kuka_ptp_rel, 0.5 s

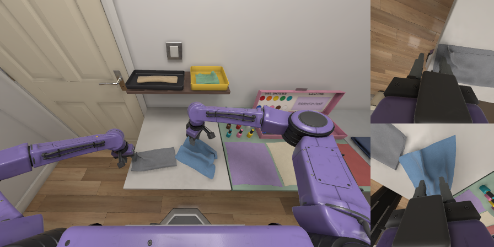R joints 94 26 76 95 -60 -92 42, 487 -51 112, 0 0 -100, 82 -57 0, 36. L joints 104 67 47 115 -79 -71 76, 421 309 16, 0 0 -100, 15 -99 0, 42. Torso joints 746. Base. Head 0 50. Camera 127 0 678, 64 0 -77, 0 -100 0

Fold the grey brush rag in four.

R: PTP_REL {A1 -0.11, A2 -0.02, A3 -0.01, A4 -0.14, A5 -0.06, A6 0.05, A7 -0.13}
L: PTP_REL {A1 2.72, A2 -2.68, A3 0.66, A4 -2.04, A5 5.47, A6 -2.36, A7 9.71}
L: GRIP(31.5)
